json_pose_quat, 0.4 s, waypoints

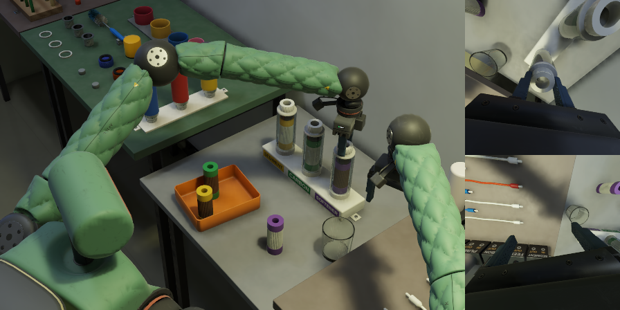R 591 -454 233, 0 0 -100, 0 100 0, 110. L 838 -206 126, 0 0 -100, 99 16 0, 42. Camera -467 -785 1292, 61 45 -65, 58 -81 -2
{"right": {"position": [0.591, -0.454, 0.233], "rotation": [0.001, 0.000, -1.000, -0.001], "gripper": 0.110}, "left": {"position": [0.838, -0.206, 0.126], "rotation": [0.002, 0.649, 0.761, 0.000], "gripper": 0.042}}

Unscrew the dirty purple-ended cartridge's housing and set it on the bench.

{"right": {"rotation": [0.001, 0.000, -1.000, 0.000]}, "left": {"rotation": [0.001, 0.627, 0.779, 0.000], "gripper": 0.030}}
